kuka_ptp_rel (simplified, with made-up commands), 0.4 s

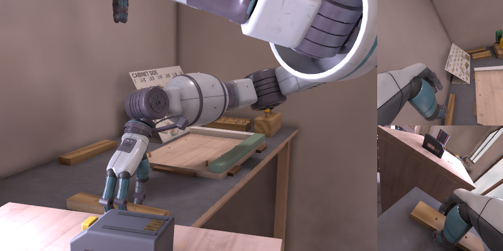R joints 87 -12 -92 88 78 -57 -23, 352 459 872, 0 0 -100, -49 87 0, 44, tips 22 25 153, 30 89 155, 6 90 154. L joints 144 59 -102 101 97 -68 19, 733 278 1313, 0 1 -100, -91 41 0, 46, tips 21 -25 153, 29 -91 154, 6 -92 155. Torso joints 484. Base. Camera -450 855 1259, 80 -56 -21, -57 -82 0

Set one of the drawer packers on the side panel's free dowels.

R: PTP_REL {A1 0.33, A2 0.01, A3 0.36, A4 0.38, A5 0.12, A6 -0.36, A7 0.34}
R: GRIP(29.1)
R: SET_thumb({thumb_x -0.1, thumb_y 2.2, thumb_z -1.3})
R: SET_index({index_x 0.0, index_y -2.5, index_z -0.3})
R: SET_middle({middle_x -0.3, middle_y -1.8, middle_z -0.2})
L: GRIP(46.8)
